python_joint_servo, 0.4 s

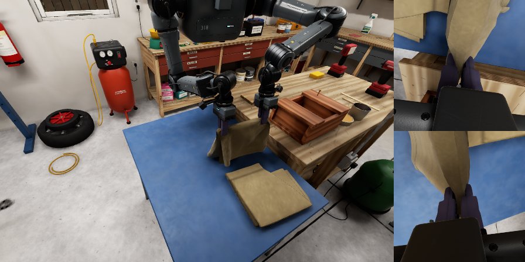R joints 2 -7 -8 114 -30 -107 -55, 443 -128 237, 20 0 -98, 98 0 20, 10. L joints 86 22 -108 106 -71 -21 83, 442 82 237, 20 1 -98, -98 -1 -20, 9. Torso joints 600. Base. Camera 923 -476 747, -68 32 -66, 39 92 4
right.servo_j([0.027, -0.126, -0.145, 1.993, -0.519, -1.872, -0.954])
right.gripper.move(0.010)
left.servo_j([1.497, 0.393, -1.883, 1.858, -1.243, -0.361, 1.453])
left.gripper.move(0.009)
torso.move(0.600)
base.move(0.000, 0.000, 0.000)

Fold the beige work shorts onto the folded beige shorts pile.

right.servo_j([0.022, -0.124, -0.145, 1.998, -0.520, -1.874, -0.952])
right.gripper.move(0.006)
left.servo_j([1.496, 0.391, -1.884, 1.862, -1.245, -0.364, 1.458])
left.gripper.move(0.005)
base.move(0.057, 0.009, -0.033)
